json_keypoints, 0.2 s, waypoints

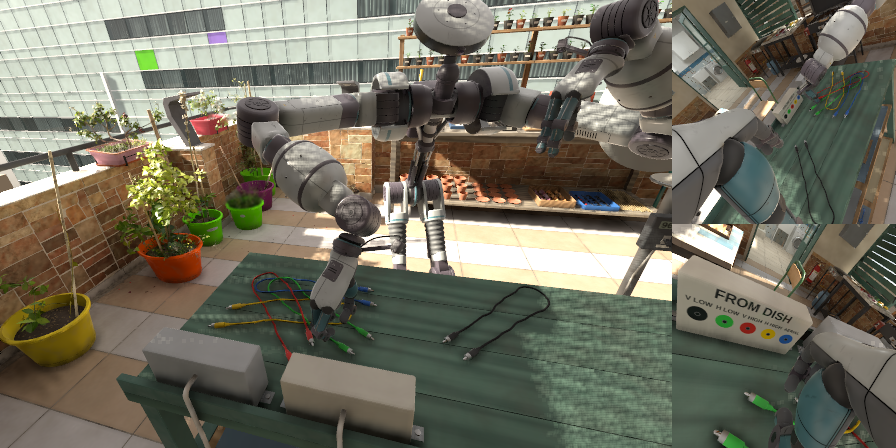R 743 -454 48, -1 1 -100, 70 -71 -1, 13, tips 24 35 133, 26 81 135, 8 54 93. L 587 73 392, 0 1 -100, -58 82 1, 119, tips 22 14 152, 30 -130 154, 6 -130 154. Base. Camera 1233 -474 568, -88 6 -47, 9 100 -4
{"right": {"points": [744.8, -454.9, 168.4, 731.7, -442.5, 48.6, 754.7, -466.1, 48.1], "thumb": [24.5, 34.5, 133.3], "index": [26.0, 81.4, 135.0], "middle": [8.4, 54.4, 93.0]}, "left": {"points": [587.8, 71.8, 512.0, 547.3, 129.7, 392.7, 627.3, 16.0, 391.4], "thumb": [21.5, 13.6, 151.9], "index": [29.9, -129.6, 153.6], "middle": [5.8, -130.1, 154.5]}, "base": [0.0, 0.0, 0.000]}

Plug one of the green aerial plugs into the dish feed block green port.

{"right": {"points": [758.5, -449.1, 149.4, 745.2, -436.2, 29.6, 768.3, -460.1, 29.1], "thumb": [24.3, 34.7, 132.6], "index": [25.9, 81.5, 135.1], "middle": [8.4, 54.4, 93.1]}, "left": {"points": [588.5, 71.9, 511.8, 547.9, 129.7, 392.5, 627.9, 16.1, 391.1]}, "base": [0.1, -0.1, 0.000]}
